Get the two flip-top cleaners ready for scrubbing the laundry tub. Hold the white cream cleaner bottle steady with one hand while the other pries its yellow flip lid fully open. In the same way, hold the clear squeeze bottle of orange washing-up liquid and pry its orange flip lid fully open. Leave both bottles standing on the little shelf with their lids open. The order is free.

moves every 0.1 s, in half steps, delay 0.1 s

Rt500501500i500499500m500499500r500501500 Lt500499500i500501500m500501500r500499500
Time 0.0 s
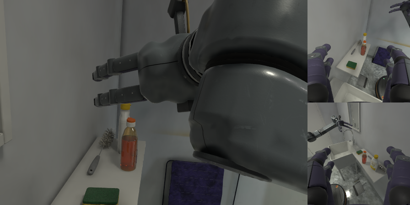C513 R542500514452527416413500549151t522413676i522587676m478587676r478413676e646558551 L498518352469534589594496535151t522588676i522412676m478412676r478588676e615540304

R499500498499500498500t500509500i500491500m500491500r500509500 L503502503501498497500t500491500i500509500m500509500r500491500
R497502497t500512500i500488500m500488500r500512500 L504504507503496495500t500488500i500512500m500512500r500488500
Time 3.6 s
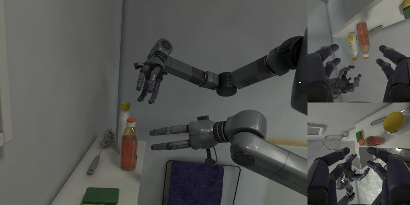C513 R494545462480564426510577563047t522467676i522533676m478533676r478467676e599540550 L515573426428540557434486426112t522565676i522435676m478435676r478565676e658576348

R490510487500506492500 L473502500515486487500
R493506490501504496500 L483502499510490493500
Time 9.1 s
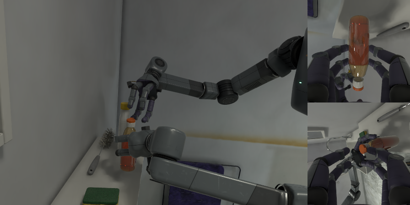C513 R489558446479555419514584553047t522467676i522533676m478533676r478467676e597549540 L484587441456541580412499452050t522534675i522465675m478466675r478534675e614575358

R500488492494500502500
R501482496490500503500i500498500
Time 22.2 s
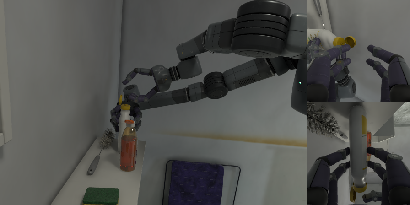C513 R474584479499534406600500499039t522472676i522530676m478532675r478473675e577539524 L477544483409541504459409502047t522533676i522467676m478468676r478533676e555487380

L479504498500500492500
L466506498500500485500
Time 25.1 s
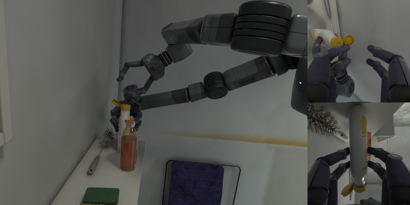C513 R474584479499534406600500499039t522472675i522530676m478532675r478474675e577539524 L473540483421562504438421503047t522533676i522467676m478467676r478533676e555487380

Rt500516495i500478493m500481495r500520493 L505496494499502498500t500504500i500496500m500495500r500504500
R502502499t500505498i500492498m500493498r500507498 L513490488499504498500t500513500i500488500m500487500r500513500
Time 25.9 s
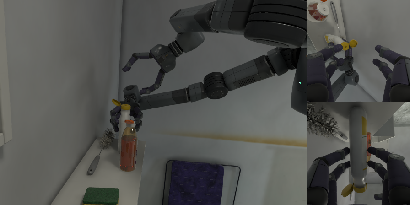C513 R474584479499534406600500499049t522467676i522535676m478536676r478469676e578539524 L485532472427568512433426510089t522554676i522446676m478446676r478554676e556482363

R500482546t500478500i500520500m500521500r500476500 L550460453498514488500
R502474566m500513500r500484500 L550460453496514489500
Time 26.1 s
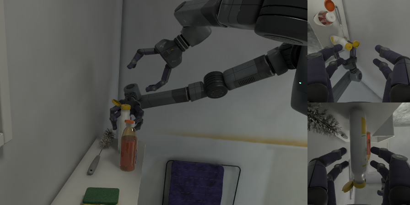C513 R474582483499534406600500499072t522454676i522545676m478548676r478455676e578539525 L491527467431570515431429514090t522554676i522446676m478446676r478554676e558480355

R505466578504498501500t500493500 L548462454496514489500
R510458581508498500500m500501500 L549464455496512489500
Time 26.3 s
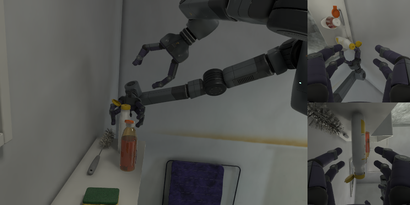C513 R475579491499535406600500499091t522444676i522555676m478556676r478445676e577536527 L496523462434573518429432519090t522554676i522446676m478446676r478554676e560479348

R520452565513500500500 L543468462497510490500
R530452549519500500500 L534472468498510492500
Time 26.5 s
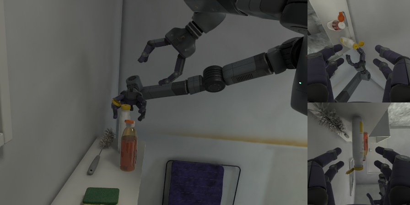C513 R476574499499538408600500499093t522443676i522556676m478556676r478444676e576532530 L502519457438576520428435523090t522554676i522446676m478446676r478554676e562478341

R537450537521500500500e550494574 L526478477498508492500
R537448526523500499500e550484568 L520486483496504495500
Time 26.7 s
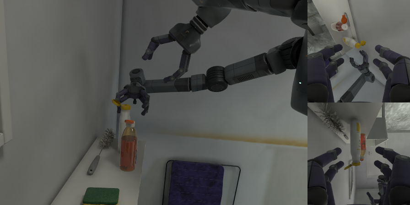C513 R479569504499546411600500499093t522443676i522556676m478556676r478444676e582533538 L505516454441577522427437526090t522554676i522446676m478446676r478554676e564478337

R532460515521500500500e539484553 L509492489
R521474508515500500500 L503498497499502498500
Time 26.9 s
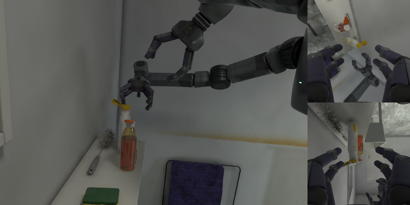C513 R484564507498554416600500498093t522443676i522556676m478557676r478444676e588531546 L507515452442578522427438528090t522554676i522446676m478446676r478554676e565477335

R512486505
R503494501502498499500
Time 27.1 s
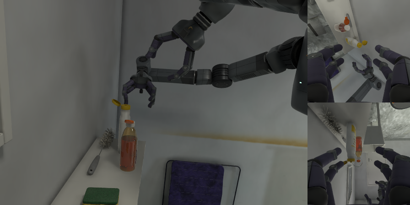C513 R486562508498558418600500498093t522443676i522556676m478557676r478444676e592530551 L507515452443579522426439528090t522554676i522446676m478446676r478554676e566477334

hold
hold
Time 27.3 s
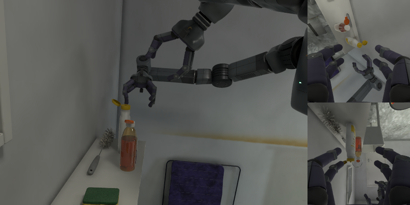C513 R486561508499558419600500499093t522443676i522556676m478557676r478444676e592529551 L507515452443579522426439528090t522554676i522446676m478446676r478554676e566477334

hold
hold
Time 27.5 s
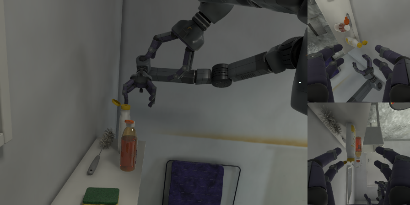C513 R486561508499558419600500499093t522443676i522556676m478557676r478444676e592529551 L507515452443579522426439528090t522554676i522446676m478446676r478554676e565477335

hold
R500498500
L502500499
hold
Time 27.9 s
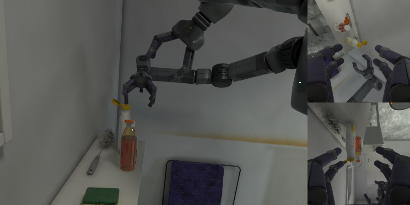C513 R486561508499558419600500499093t522443676i522556676m478557676r478444676e592529551 L507515452443579522426439528090t522554676i522446676m478446676r478554676e565477335

hold
hold
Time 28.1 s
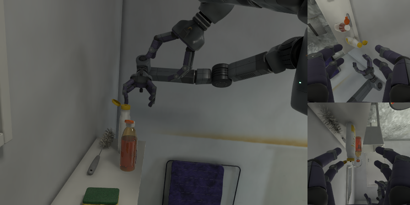C513 R486561508499558419600500499093t522443676i522556676m478557676r478444676e592529551 L507515452443579522426439528090t522554676i522446676m478446676r478554676e565477334

hold
hold
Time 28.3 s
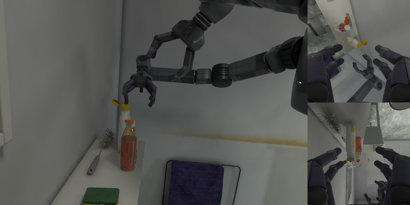C513 R486561508499558419600500499093t522443676i522556676m478557676r478444676e592529551 L507515452443579522426439528090t522554676i522446676m478446676r478554676e565477334

hold
hold
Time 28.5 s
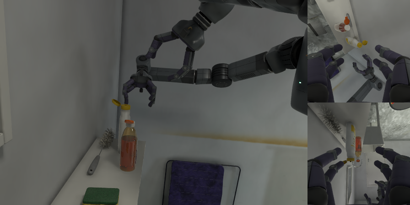C513 R486561508499558419600500499093t522443676i522556676m478557676r478444676e592529551 L507515452443579522426439528090t522554676i522446676m478446676r478554676e566477334

hold
hold
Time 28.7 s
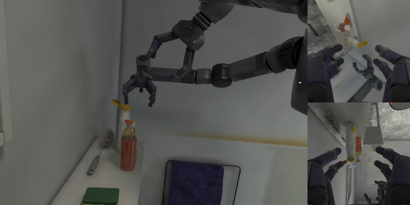C513 R486561508499558419600500499093t522443676i522556676m478557676r478444676e592529551 L507515452443579522426439528090t522554676i522446676m478446676r478554676e566477334

done
